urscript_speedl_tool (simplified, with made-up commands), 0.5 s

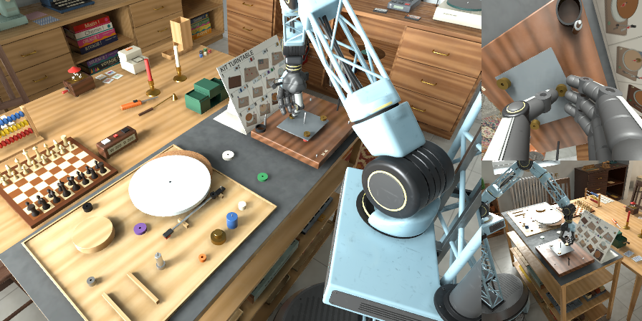R 205 783 1174, 6 100 -4, -38 6 92, 11, tips 0 -19 176, 30 16 178, 0 16 178, -30 17 179. Base. Camera 1709, -1 67 74, 100 1 0

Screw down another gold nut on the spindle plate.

speedl(in_tool([0.000, 0.000, 0.001, 0.00, 0.00, -1.91]), a=5)
rq_move(235)
set_thumb([0.000, 0.000, 0.000])
set_index([0.000, 0.000, 0.000])
set_middle([0.000, 0.000, 0.000])
set_ring([0.000, 0.000, 0.000])
set_base([0.000, 0.000, 0.000])
